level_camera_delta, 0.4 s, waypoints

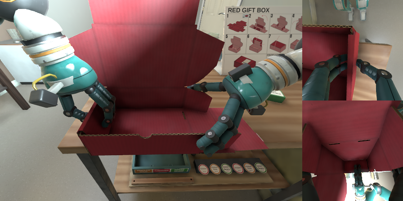R 95 195 211, -77 63 5, -7 -1 -100, 126, tips 0 -95 131, 12 94 133, -12 93 135. L -125 210 202, 20 98 1, -98 20 -3, 15, tips 0 15 144, 12 -17 146, -12 -17 146. Base. Head -4 37. Camera 255, 0 60 80, 100 0 0

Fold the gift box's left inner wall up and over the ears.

R500502499499500500500t500501501i500499501m500501499 L499498500501500492485t500482492i500519493m500519493 B500500500
